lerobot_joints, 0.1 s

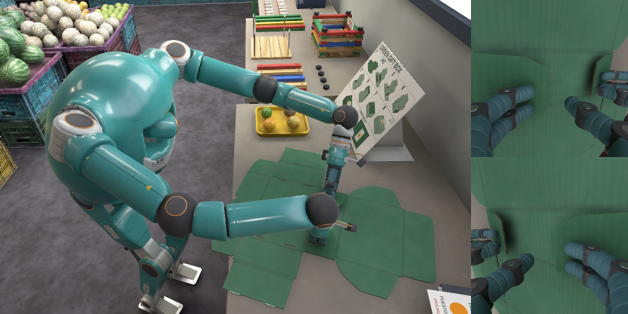R joints 93 36 -54 49 -79 75 -66, 659 -57 43, -1 56 -83, 1 -83 -56, 33, tips 0 -26 145, 12 25 147, -12 25 146. L joints 89 34 -41 51 -91 80 -63, 657 60 44, 0 -56 -83, 1 -83 56, 33, tips 0 25 145, 12 -24 146, -12 -25 146. Torso joints 404. Base. Camera 697 -707 790, -31 71 -63, 93 37 -4
{"right_j1.pos": 93.0, "right_j2.pos": 36.4, "right_j3.pos": -54.0, "right_j4.pos": 48.7, "right_j5.pos": -79.0, "right_j6.pos": 74.9, "right_j7.pos": -65.9, "right_grip.pos": 26, "right_thumb_x.pos": 0.0, "right_thumb_y.pos": -25.7, "right_thumb_z.pos": 145.5, "right_index_x.pos": 11.5, "right_index_y.pos": 24.6, "right_index_z.pos": 146.6, "right_middle_x.pos": -11.5, "right_middle_y.pos": 25.0, "right_middle_z.pos": 146.5, "left_j1.pos": 88.5, "left_j2.pos": 34.2, "left_j3.pos": -41.3, "left_j4.pos": 51.0, "left_j5.pos": -90.5, "left_j6.pos": 80.0, "left_j7.pos": -62.9, "left_grip.pos": 26, "left_thumb_x.pos": 0.0, "left_thumb_y.pos": 25.3, "left_thumb_z.pos": 145.1, "left_index_x.pos": 11.5, "left_index_y.pos": -24.3, "left_index_z.pos": 146.3, "left_middle_x.pos": -11.5, "left_middle_y.pos": -25.1, "left_middle_z.pos": 146.2, "t1.pos": 403.6, "forward.pos": 0.0, "left.pos": 0.0, "turn_left.pos": 0.0}

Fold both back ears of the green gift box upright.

{"right_j1.pos": 96.1, "right_j2.pos": 37.4, "right_j3.pos": -56.7, "right_j4.pos": 50.2, "right_j5.pos": -81.7, "right_j6.pos": 77.5, "right_j7.pos": -62.2, "right_grip.pos": 20, "right_thumb_x.pos": 0.0, "right_thumb_y.pos": -20.7, "right_thumb_z.pos": 145.4, "right_index_x.pos": 11.5, "right_index_y.pos": 19.6, "right_index_z.pos": 146.6, "right_middle_x.pos": -11.5, "right_middle_y.pos": 20.0, "right_middle_z.pos": 146.5, "left_j1.pos": 91.7, "left_j2.pos": 35.0, "left_j3.pos": -44.2, "left_j4.pos": 51.8, "left_j5.pos": -93.1, "left_j6.pos": 83.1, "left_j7.pos": -59.6, "left_grip.pos": 21, "left_thumb_x.pos": 0.0, "left_thumb_y.pos": 21.4, "left_thumb_z.pos": 145.2, "left_index_x.pos": 11.5, "left_index_y.pos": -20.3, "left_index_z.pos": 146.3, "left_middle_x.pos": -11.5, "left_middle_y.pos": -21.1, "left_middle_z.pos": 146.1, "t1.pos": 403.8, "forward.pos": 0.0, "left.pos": 0.0, "turn_left.pos": 0.0}
